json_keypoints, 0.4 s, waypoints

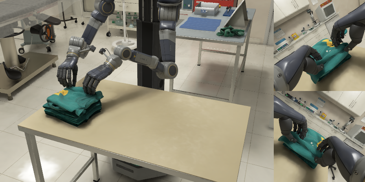R 585 -58 94, 33 25 -91, 90 22 38, 25, tips 15 27 124, 21 67 125, 4 67 125, -13 67 122, -28 69 109. L 586 49 89, 31 -24 -92, -92 18 -35, 16, tips 15 -33 124, 21 -64 125, 4 -63 125, -12 -59 122, -28 -61 109. Base. Camera 1521 869 729, -76 -45 -47, -51 86 -1
{"right": {"points": [546.4, -88.9, 202.9, 565.1, -63.4, 85.0, 605.8, -53.6, 102.3], "thumb": [15.1, 26.7, 124.4], "index": [21.1, 66.9, 125.0], "middle": [3.9, 67.0, 125.4], "ring": [-12.9, 67.4, 122.1], "little": [-27.9, 69.2, 109.0]}, "left": {"points": [549.4, 78.3, 199.0, 569.9, 52.6, 82.2, 602.6, 46.3, 94.8], "thumb": [15.3, -33.2, 123.8], "index": [20.7, -64.2, 125.3], "middle": [4.3, -63.4, 125.5], "ring": [-12.2, -59.2, 121.8], "little": [-27.8, -60.6, 109.1]}, "base": [0.0, 0.0, 0.000]}

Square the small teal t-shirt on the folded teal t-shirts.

{"right": {"points": [550.4, -88.2, 217.4, 562.8, -62.7, 98.3, 607.2, -51.4, 115.4], "thumb": [15.1, 24.4, 124.4], "index": [21.1, 67.3, 125.0], "middle": [3.9, 69.2, 125.4], "ring": [-12.9, 69.5, 121.9], "little": [-27.9, 71.4, 109.0]}, "left": {"points": [549.5, 78.3, 198.9, 570.4, 52.5, 82.3, 602.3, 46.4, 94.5], "thumb": [15.2, -33.5, 124.5], "index": [20.7, -63.2, 125.3], "middle": [4.3, -62.4, 125.5], "ring": [-12.2, -58.3, 121.8], "little": [-27.8, -59.6, 109.1]}, "base": [0.1, 0.1, 0.000]}
